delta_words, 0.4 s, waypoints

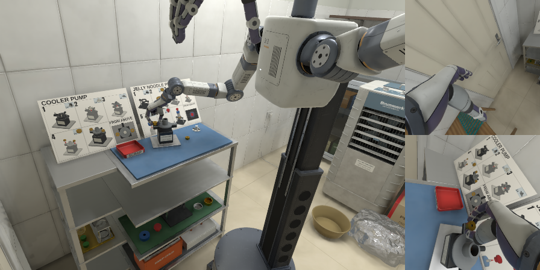R -216 536 1130, 0 100 0, -100 0 3, 18, tips 16 30 124, 24 63 125, 7 64 125, -10 42 56, -22 42 51. L 25 30 376, 0 100 0, 98 0 22, 96, tips 15 12 123, 21 -106 124, 4 -106 125, -13 -107 122, -28 -104 102. Camera 676, 3 47 88, 100 -6 0

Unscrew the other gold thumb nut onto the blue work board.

R left 1 away 2 cw 36 open 6t501496500i500504500m500503500r501500500l501499501 L away 1 tipaway 0
